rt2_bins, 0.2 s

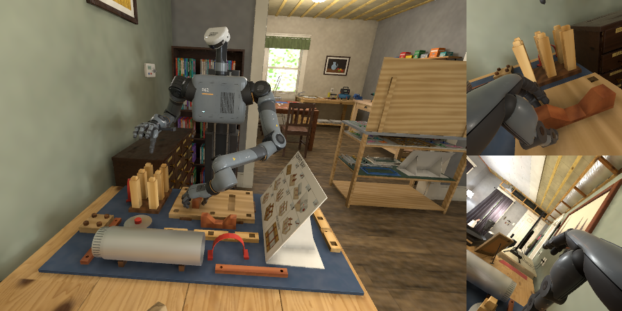R 417 -261 1014, 76 8 -65, 65 5 76, 96, tips 17 -13 122, 29 106 123, 6 107 125, -18 107 121. L 468 -40 781, -38 -16 -91, -9 99 -14, 46, tips 17 -15 123, 26 -78 125, 6 -78 125, -15 -78 121. Base. Camera 1332 159 1322, -94 -5 -34, -7 100 5

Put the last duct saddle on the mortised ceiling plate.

0 128 128 128 128 128 128 0 128 128 128 128 128 128 128 128 128 128 128 128 129 127 140 128 128 129 133 128 128 128 128 128 128 128 128 128 128 128 128 128 128 128
